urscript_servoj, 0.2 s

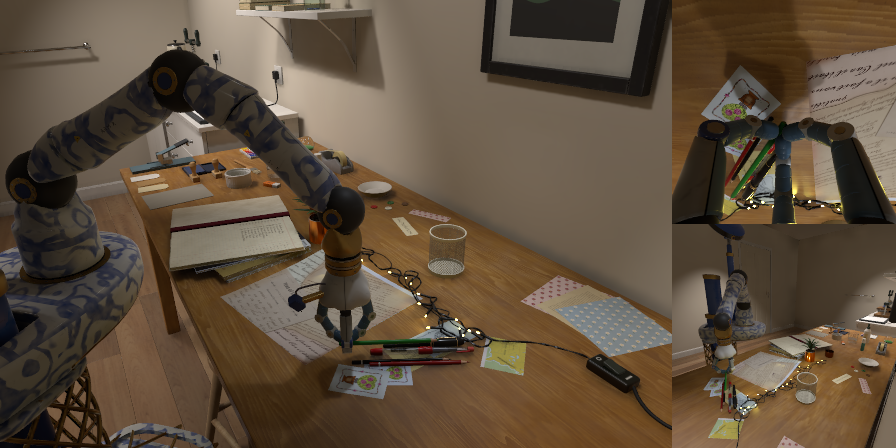R joints 80 54 -13 79 14 48 -114, 81 -554 787, 0 0 -100, 95 30 0, 4, tips 0 -15 133, 7 3 134, -6 3 134. Torso joints 499. Camera -615 -768 1349, 87 28 -42, 29 -96 -4
servoj([1.3929, 0.9425, -0.2207, 1.3866, 0.2365, 0.8361, -1.9916])
rq_move(248)
set_thumb([0.000, -0.015, 0.133])
set_index([0.007, 0.003, 0.134])
set_middle([-0.006, 0.003, 0.134])
set_torso([0.499])

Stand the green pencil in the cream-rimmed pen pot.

servoj([1.3914, 0.9263, -0.2234, 1.3843, 0.2315, 0.8565, -1.9879])
rq_move(255)
set_thumb([0.000, -0.010, 0.130])
set_index([-0.003, -0.002, 0.127])
set_middle([0.004, -0.002, 0.127])
